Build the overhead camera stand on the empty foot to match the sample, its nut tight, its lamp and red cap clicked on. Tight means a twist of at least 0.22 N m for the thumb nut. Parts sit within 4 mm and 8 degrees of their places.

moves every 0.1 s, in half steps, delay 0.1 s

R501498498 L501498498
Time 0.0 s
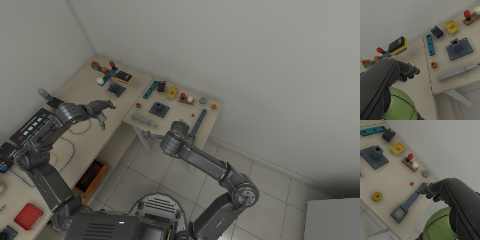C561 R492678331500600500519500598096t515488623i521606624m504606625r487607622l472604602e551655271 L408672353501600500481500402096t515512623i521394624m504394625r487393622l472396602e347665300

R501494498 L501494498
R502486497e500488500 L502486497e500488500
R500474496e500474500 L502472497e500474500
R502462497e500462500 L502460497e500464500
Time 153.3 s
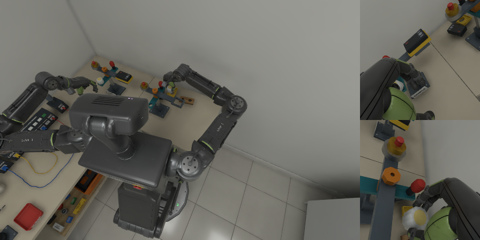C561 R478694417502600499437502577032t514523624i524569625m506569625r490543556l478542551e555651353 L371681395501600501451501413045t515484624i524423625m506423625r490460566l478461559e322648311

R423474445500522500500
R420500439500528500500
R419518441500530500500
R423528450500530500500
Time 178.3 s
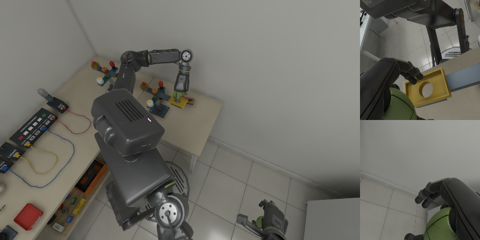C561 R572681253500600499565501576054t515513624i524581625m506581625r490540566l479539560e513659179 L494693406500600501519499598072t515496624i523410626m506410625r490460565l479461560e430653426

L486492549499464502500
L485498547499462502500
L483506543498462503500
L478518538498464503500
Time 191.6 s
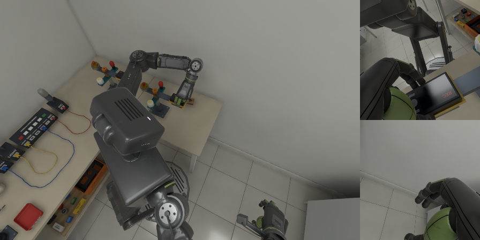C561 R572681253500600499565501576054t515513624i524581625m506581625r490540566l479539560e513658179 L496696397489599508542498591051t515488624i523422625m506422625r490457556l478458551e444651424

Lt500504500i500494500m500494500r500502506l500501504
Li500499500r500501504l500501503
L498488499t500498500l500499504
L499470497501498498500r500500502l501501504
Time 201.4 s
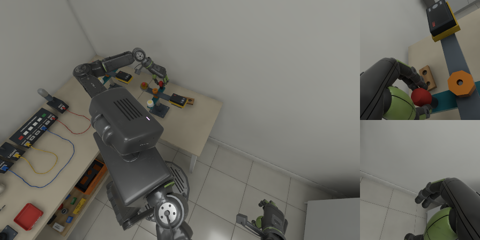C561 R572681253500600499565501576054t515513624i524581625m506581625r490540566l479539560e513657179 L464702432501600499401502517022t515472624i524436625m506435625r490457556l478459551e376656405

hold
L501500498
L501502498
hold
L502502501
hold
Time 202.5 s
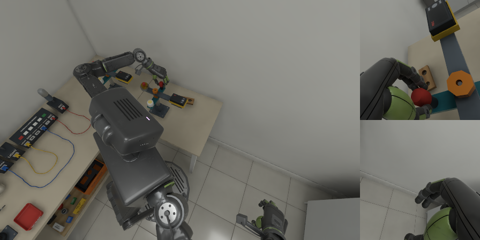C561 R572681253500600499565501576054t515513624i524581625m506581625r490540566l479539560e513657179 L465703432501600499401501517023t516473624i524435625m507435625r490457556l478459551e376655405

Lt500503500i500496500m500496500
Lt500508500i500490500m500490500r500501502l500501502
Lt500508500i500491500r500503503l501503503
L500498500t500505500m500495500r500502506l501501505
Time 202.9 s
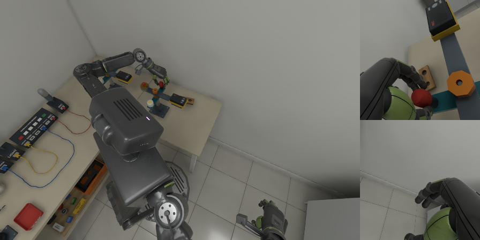C561 R572681253500600499565501576054t515513624i524581625m506581625r490540566l479539560e513657179 L465703432501600499401501517032t515477624i524430625m507430625r490457556l478459551e376655405

Lt500501500r500501504l501500503
Ll501501503
Lr500500502l500500502
L500488500r500500502l500500502
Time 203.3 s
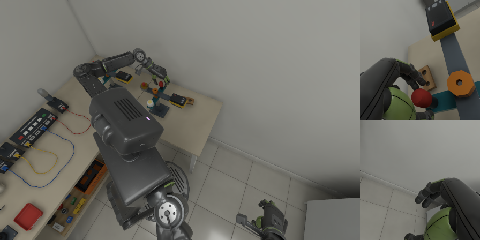C561 R572681253500600499565501576054t515513624i524581625m506581625r490540566l479539560e513657179 L465703432501600499401501517043t515482624i524424625m507425625r490460562l479461556e376655405

L500468500r500500502l500500502
L494446503r500500502
L483428509r500500502l500500501
L472420514r500500502
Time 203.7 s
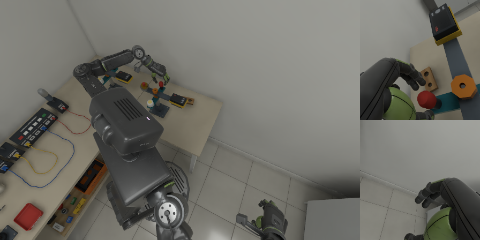C561 R572681253500600499565501576054t515513624i524581625m506581625r490540566l479539560e513657179 L464696433501600499401502517042t515482625i524424625m507425625r490460564l478461559e376655405

L466418515
L462420518
L462422518502500501500
L469432515e511504509
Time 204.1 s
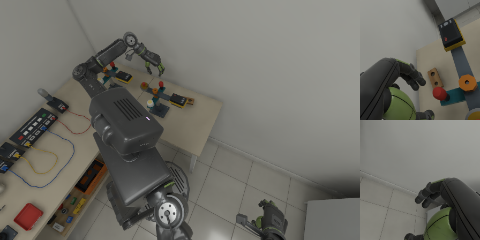C561 R572681253500600499565501576054t515513624i524581625m506581625r490540566l479539560e513657179 L457679436502600499401502517042t515482625i524424625m507425625r490460566l478461559e376655404

L477448512
L486468508
hold
hold
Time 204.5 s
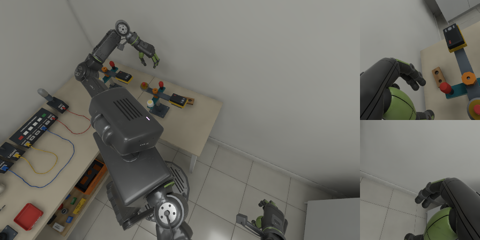C561 R572681253500600499565501576054t515513624i524581625m506581625r490540566l479539560e513657179 L451668438502600500401502517042t515482625i524424625m507425625r490460566l478461559e377655406

hold
hold
hold
L502498501
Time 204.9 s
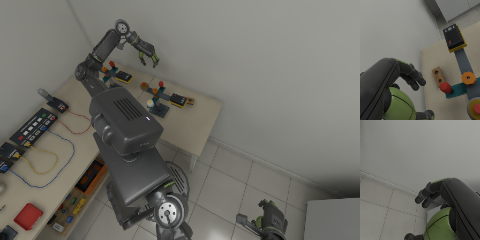C561 R572681253500600499565501576054t515513624i524581625m506581625r490540566l479539560e513657179 L451668438501600500401501517042t515482625i524424625m507425625r490460566l478461559e377655406

hold
hold
hold
hold
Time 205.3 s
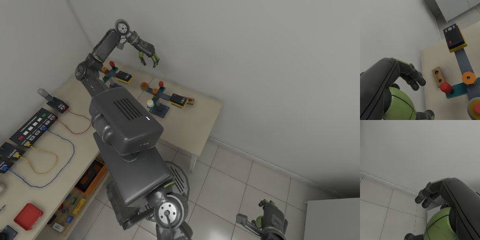C561 R572681253500600499565501576054t515513624i524581625m506581625r490540566l479539560e513657179 L451668439501600500401501517042t515482625i524424625m507425625r490460566l478461559e378655406

done
